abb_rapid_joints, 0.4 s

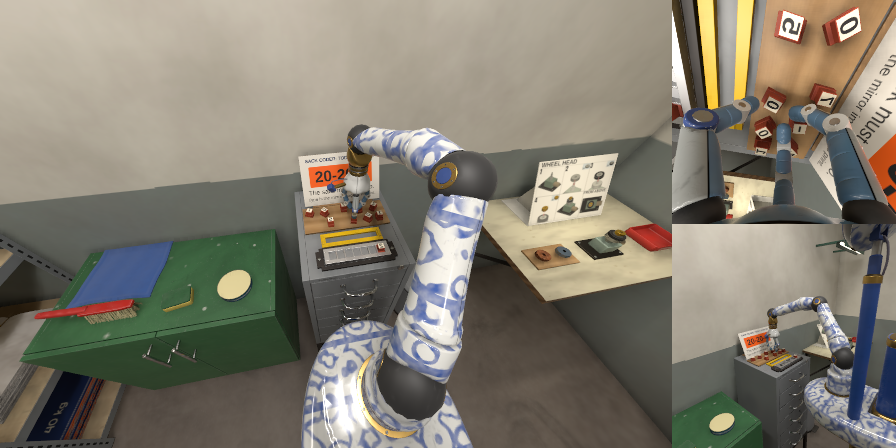R joints 35 39 49 83 -30 71 32, 574 -31 61, 0 1 -100, 97 -26 0, 31, tips 0 -40 147, 13 7 147, -13 7 147. Torso joints 591. Base. Head -10 48. Camera 18 137 604, 66 -12 -74, -18 -98 0
MoveAbsJ [34.6,39.3,48.6,83.0,-29.7,71.2,32.1], vmax, fine, tool0;
g_MoveTo 30.7;
Set_thumb [0.0,-39.9,146.6];
Set_index [13.1,7.5,146.6];
Set_middle [-13.2,7.3,146.6];
Set_torso [590.9];
Set_base [0.0,0.0,0.0];
Set_head [-10.3,47.6];

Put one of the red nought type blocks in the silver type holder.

MoveAbsJ [34.7,40.0,47.8,85.1,-30.3,68.4,32.6], vmax, fine, tool0;
g_MoveTo 30.9;
Set_thumb [0.0,-40.7,146.9];
Set_index [13.2,7.5,146.5];
Set_middle [-13.3,7.3,146.6];
